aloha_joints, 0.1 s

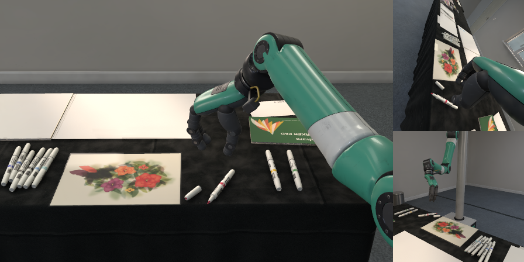R joints -19 26 79 19 -72 -45, 702 296 881, 13 -7 -99, 49 87 0, 40, tips 22 28 154, 30 88 155, 6 88 155. Camera -99 350 1388, 86 -1 -51, -1 -100 0
[-0.340, 0.451, 1.385, 0.327, -1.259, -0.778, 0.33, 0.022, 0.028, 0.154, 0.030, 0.088, 0.155, 0.006, 0.088, 0.155]

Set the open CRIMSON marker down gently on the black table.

[-0.342, 0.454, 1.391, 0.324, -1.270, -0.773, 0.34, 0.022, 0.028, 0.154, 0.030, 0.088, 0.155, 0.006, 0.088, 0.155]
